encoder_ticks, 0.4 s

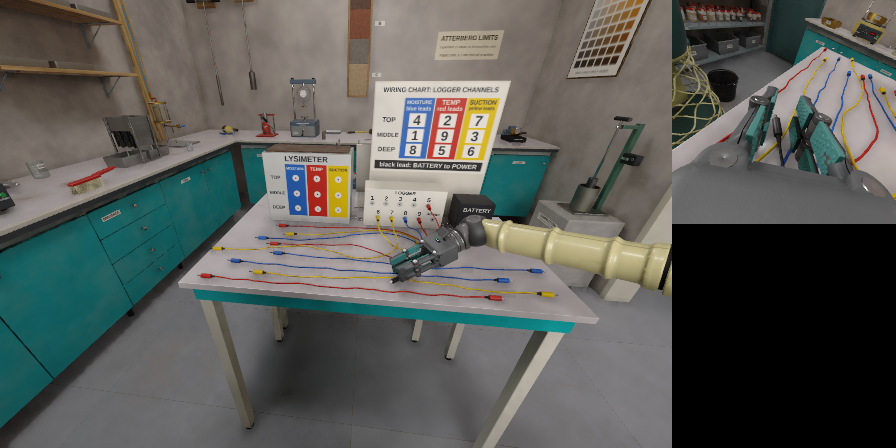R joints 105 51 67 97 -8 -67 86, 704 -108 895, -35 87 -34, 93 38 -1, 27. Torso joints 442. Base. Camera 141 8 1318, 88 9 -47, 10 -99 0
3247,2625,2808,3147,1954,1291,3021,27,442,0,0,2048

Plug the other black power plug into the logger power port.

3229,2626,2817,3145,1943,1289,3016,27,442,0,0,2048
